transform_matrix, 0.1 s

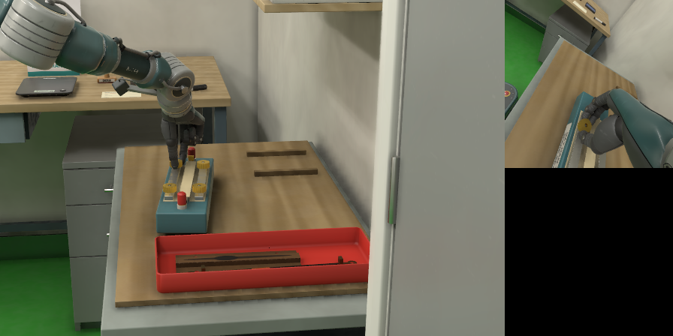R 439 -144 82, -1 -1 -100, 24 97 -2, 17, tips 14 31 124, 24 63 125, 6 61 125, -10 41 57, -21 40 52. Base. Camera 415 -1785 623, 10 94 -32, 99 -11 0
matrix: -0.971 0.238 -0.008 0.439 0.238 0.971 -0.014 -0.144 0.005 -0.016 -1.000 0.082; gripper: 0.017; thumb: 0.014 0.031 0.124; index: 0.024 0.063 0.125; middle: 0.006 0.061 0.125; ring: -0.010 0.041 0.057; little: -0.021 0.040 0.052
base: 0.000 0.000 0.000

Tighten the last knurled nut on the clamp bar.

matrix: -0.859 0.512 -0.013 0.437 0.512 0.859 -0.010 -0.144 0.006 -0.015 -1.000 0.082; gripper: 0.002; thumb: 0.018 0.048 0.118; index: 0.023 0.055 0.122; middle: 0.006 0.051 0.121; ring: -0.011 0.042 0.056
